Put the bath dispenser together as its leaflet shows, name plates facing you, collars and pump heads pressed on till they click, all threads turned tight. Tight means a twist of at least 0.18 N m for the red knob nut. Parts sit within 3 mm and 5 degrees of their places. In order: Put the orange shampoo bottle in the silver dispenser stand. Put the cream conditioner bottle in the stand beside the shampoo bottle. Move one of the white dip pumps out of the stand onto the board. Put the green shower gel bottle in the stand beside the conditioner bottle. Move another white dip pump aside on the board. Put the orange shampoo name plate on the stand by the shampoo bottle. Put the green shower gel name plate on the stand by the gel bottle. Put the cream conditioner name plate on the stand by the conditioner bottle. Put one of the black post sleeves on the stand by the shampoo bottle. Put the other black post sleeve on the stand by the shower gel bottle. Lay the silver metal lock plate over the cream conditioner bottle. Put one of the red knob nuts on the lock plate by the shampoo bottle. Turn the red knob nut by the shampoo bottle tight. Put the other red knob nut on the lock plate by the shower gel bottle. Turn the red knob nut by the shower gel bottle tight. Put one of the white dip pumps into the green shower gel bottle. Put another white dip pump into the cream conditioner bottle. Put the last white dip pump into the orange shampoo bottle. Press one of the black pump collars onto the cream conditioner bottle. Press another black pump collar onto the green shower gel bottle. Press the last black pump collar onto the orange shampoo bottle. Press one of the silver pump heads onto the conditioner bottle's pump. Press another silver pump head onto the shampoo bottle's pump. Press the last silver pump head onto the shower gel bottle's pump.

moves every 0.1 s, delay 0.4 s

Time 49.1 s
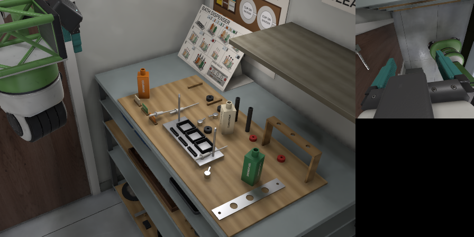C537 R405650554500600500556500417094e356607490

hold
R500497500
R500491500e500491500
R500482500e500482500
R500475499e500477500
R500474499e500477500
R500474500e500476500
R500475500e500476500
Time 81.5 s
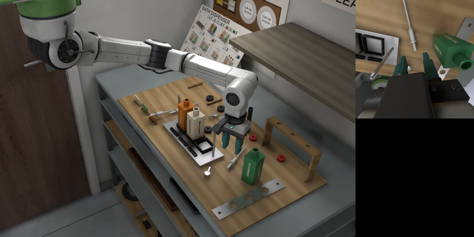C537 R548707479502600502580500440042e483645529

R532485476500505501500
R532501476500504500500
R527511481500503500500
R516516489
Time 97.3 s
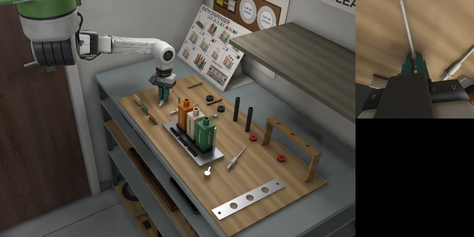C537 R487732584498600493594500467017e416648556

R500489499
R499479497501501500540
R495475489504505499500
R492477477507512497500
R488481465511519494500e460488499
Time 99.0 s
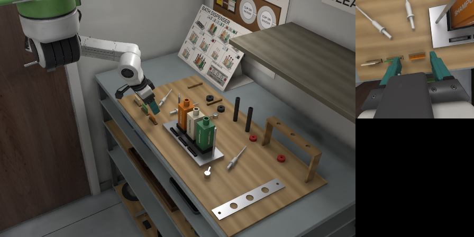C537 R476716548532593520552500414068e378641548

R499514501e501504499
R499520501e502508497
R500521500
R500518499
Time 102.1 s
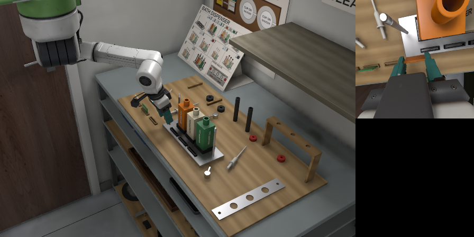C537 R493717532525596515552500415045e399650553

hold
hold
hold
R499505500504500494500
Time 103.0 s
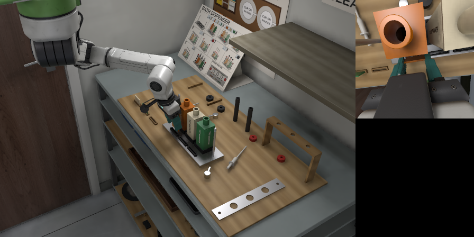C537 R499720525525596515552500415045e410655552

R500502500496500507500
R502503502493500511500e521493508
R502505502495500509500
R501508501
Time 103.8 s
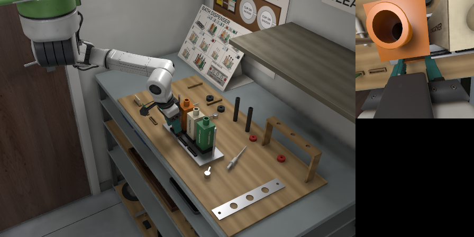C537 R499723525523597513552500414045e411655552

R500493500
hold
R500499500
hold
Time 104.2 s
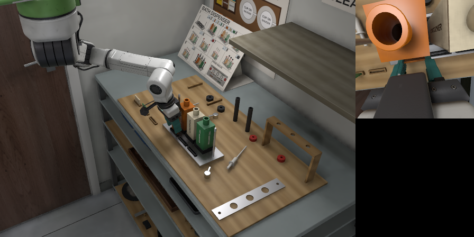C537 R499722525523597513552500414045e411655552

hold
R500502500504500494500
R500504499507500488500
R499503498505500490500
R499502499502500495500
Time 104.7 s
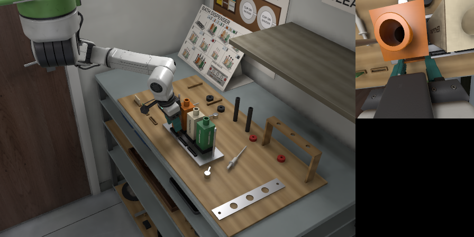C537 R499721525522597514552500415045e412655552

R499502500
R499501500499500502500
R500502500496500508500
R502503501494500512500
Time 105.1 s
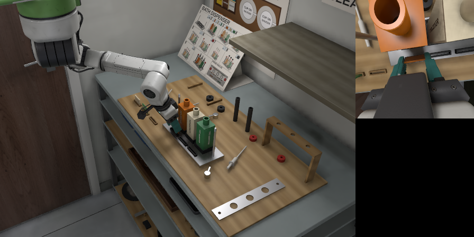C537 R499722525533592520552500415045e406657550

R502506501495500509500
R501508501
R500509501
hold
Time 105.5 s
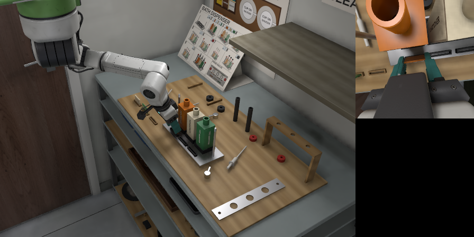C537 R499723525529594517552500414045e408657551

hold
R501501500
R501494500
R500493500
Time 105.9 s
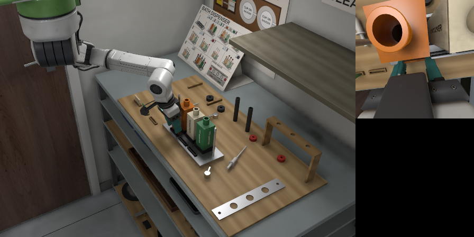C537 R499723525523596513552499414045e411656552

R499495500
hold
hold
R499502500504500494500e490500498
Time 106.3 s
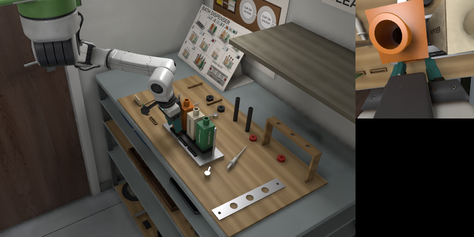C537 R500721525522597513552500414045e412656552

R498504499507500488500
R498503498506500490500
R499502499
R500502500
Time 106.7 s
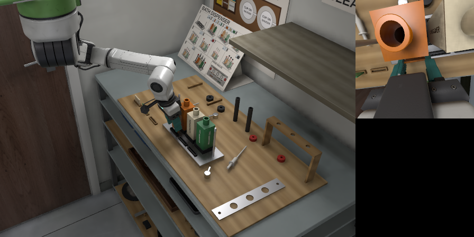C537 R500721525523596514552500415045e412655552

R499501500499500501500
R500502500496500506500
R502503501493500511500
R502506501495500509500
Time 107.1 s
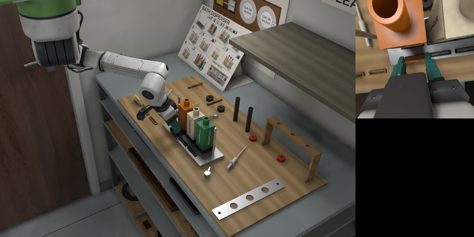C537 R499722525533592520552500415045e406657550

R501508501
R500508500500500501500
hold
hold
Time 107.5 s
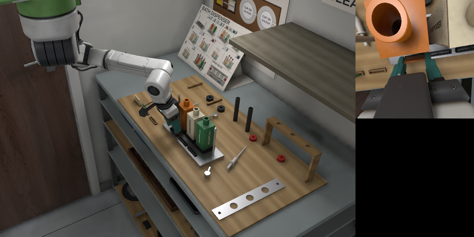C537 R499723525524596514552499414045e410656551

R500501500
R500494500
R500493500
hold
hold
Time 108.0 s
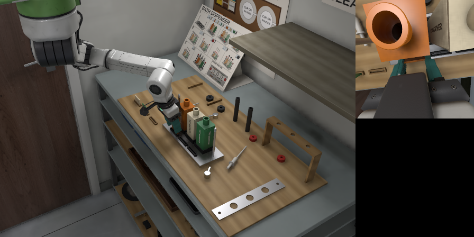C537 R499723525523596513552499414045e411655552

hold
R500502500504500494500
R500503500507500489500
R500503499505500490500
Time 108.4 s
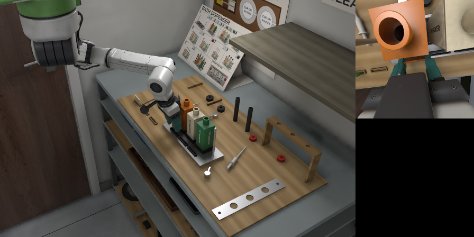C537 R499721525522597513552500414045e412655552

R500502500502500495500
R499502499e499499501
R499501499499500502500
R500502500496500507500
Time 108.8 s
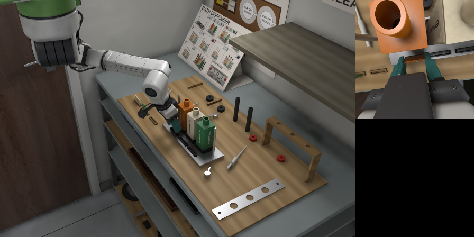C537 R499722525531593519552500414045e408656551

R502503502494500511500
R502505502495500509500
R501508501
hold
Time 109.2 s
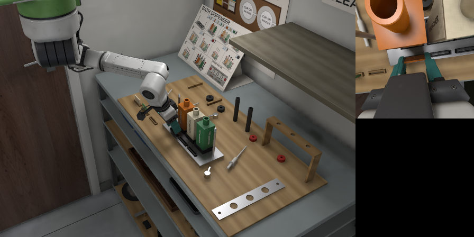C537 R499723525531593519552500414045e406656551

hold
R500501501
R500494501
R500493500
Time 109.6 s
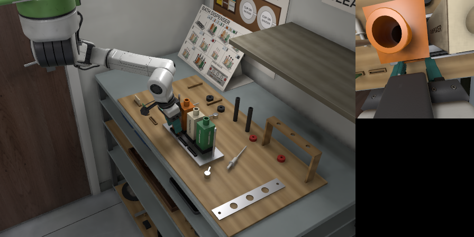C537 R500723525523596513552499414045e412655552

hold
hold
hold
R499502500504500494500
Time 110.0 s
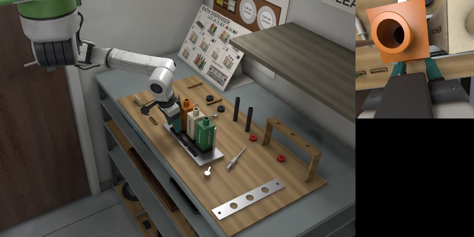C537 R500721525522597513552500415045e412655552

R498503499507500489500
R499503498506500490500
R500502499
R499502499
R498501500499500502500
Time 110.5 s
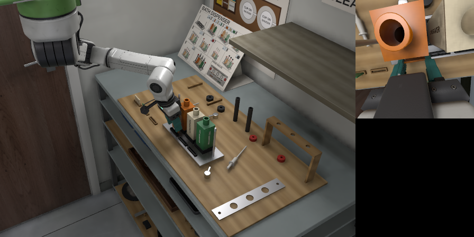C537 R500721525525596515552500415045e411655552

R500502501496500507500
R502503502493500511500
R502506501495500509500
R501508501
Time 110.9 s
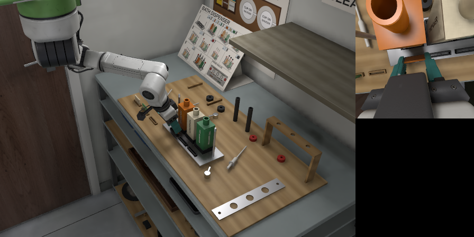C537 R499722525533592520552500414045e406657550

hold
hold
R500501500e503497502
R500494500
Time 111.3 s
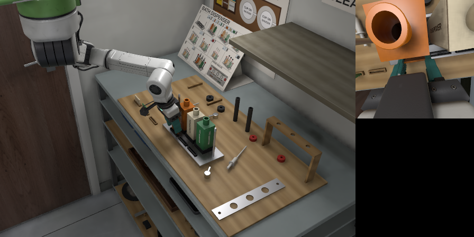C537 R499722525523596513552500414045e411656552

R500493500
hold
hold
hold
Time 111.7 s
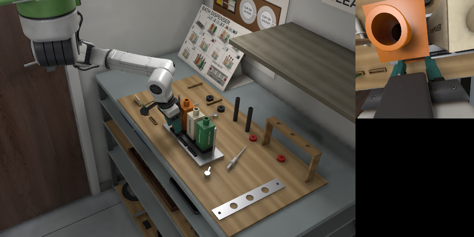C537 R499722525523596513552500414045e412655552

R499502500504500494500
R499503501507500488500
R499503500505500490500
R499502499502500496500
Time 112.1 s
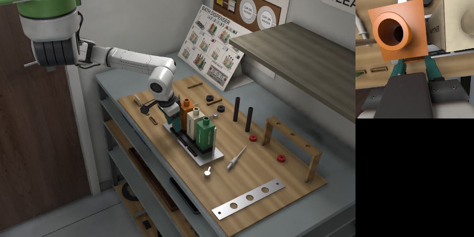C537 R499721525522597513552500414045e412654553

R499502499
R499501500499500501500
R500502501496500507500
R502503501494500511500
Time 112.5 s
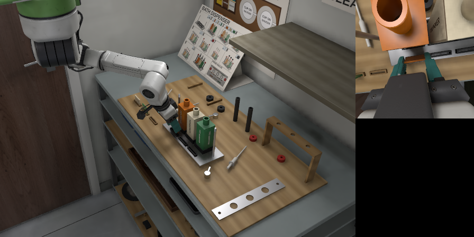C537 R499722525533592520552500414045e406656551

R502505501495500509500
R501508500
hold
hold
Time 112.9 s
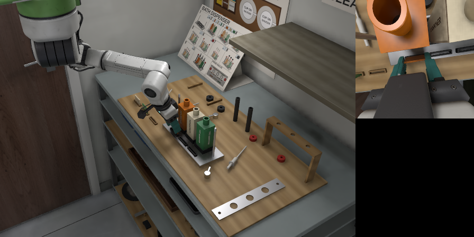C537 R499723525527595516552500414045e408656551

R500501500
R500494500
R500493500
hold
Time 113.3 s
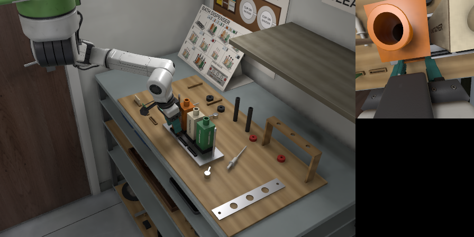C537 R499723525523596514552500414045e411655552

hold
hold
R498502499503500495500
R496504498506500490500
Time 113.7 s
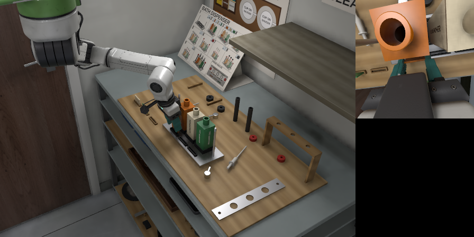C537 R499721525522597513552500414045e412655552

R496504498505500492500e485503496
R498503499502500496500
hold
R499501499499500502500
R500502500496500507500
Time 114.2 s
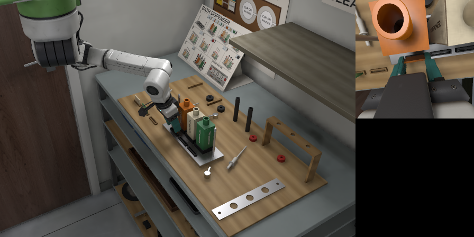C537 R499722525529594517552500414045e408656551

R501503501493500511500
R501504500495500509500
R501505499
R500504500
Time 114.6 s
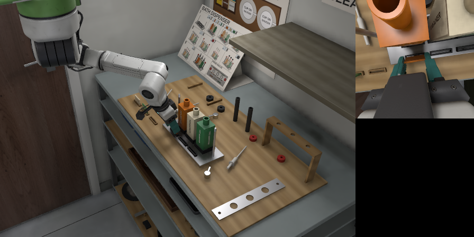C537 R498723525531593519552500414045e406656551

hold
hold
hold
R500500500500500500515
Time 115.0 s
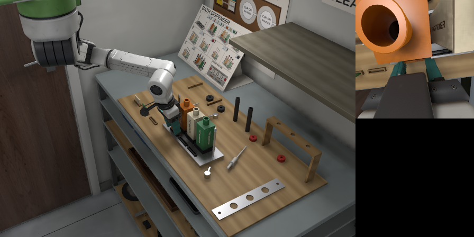C537 R499724525520597513552500414045e412655552

hold
hold
hold
hold
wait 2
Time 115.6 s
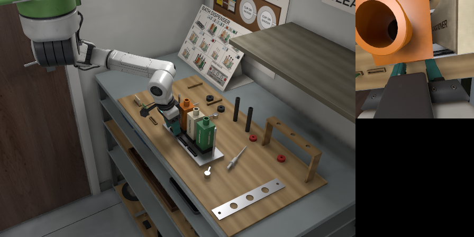C537 R498725525521597513552500414047e412655552

hold
R500495500
R500491500
R500487500
R499485501500500500508
R493484508
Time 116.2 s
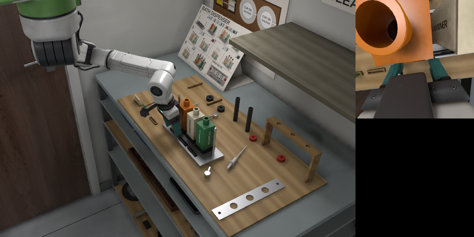C537 R498725525521597513552500414060e412655552

R485485517
R476489529e468482504
R470493537e459479502
R467496541500500499500e455479498
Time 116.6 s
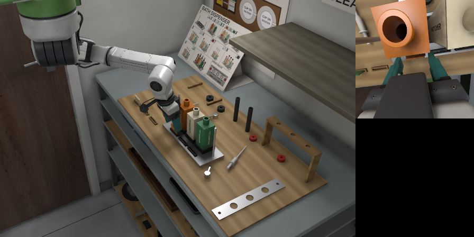C537 R498719525521597513552500414060e412653553

R466496541
R466496542
R467497541500501500500
R470500537
